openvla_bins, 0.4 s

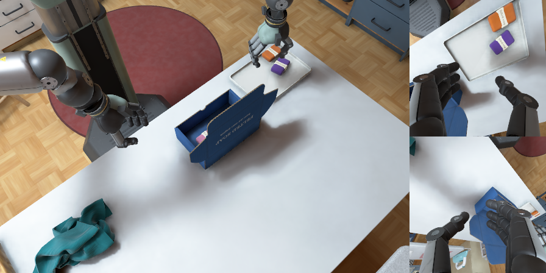R -185 -15 918, 37 36 86, 11 -93 35, 32, tips 0 -25 145, 23 24 146, 0 24 146, -23 24 147. L 208 -260 1122, 4 48 87, 99 -16 4, 67, tips 0 43 145, 23 -42 147, 0 -42 147, -23 -42 147. Base. Camera 1841, -4 -48 -88

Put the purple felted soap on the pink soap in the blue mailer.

128 128 128 128 128 128 65 128 128 128 128 128 128 128 128 128 128 128 128 144 114 138 126 102 80 148 128 130 128 128 126 128 128 126 128 128 126 128 128 128 128
